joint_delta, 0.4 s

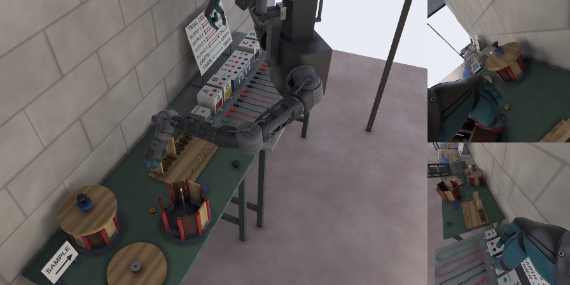R joints 74 101 -26 130 129 -102 48, 252 -320 496, -38 28 -88, 92 6 -38, 13, tips 15 27 125, 15 66 126, 6 43 74, -10 40 66. L joints 77 28 -80 72 41 -85 84, 703 211 198, 0 -1 -100, -78 -63 0, 21, tips 15 -29 124, 24 -65 126, 6 -65 126, -10 -41 66. Torso joints 386. Base. Camera 670 1364 1434, -14 -69 -71, -97 25 -6

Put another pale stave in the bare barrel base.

R500500501500501500501500t500500500i500500500m500500499r500500500 L505334487377480429605501t500501500i500500500m500500500r500500499
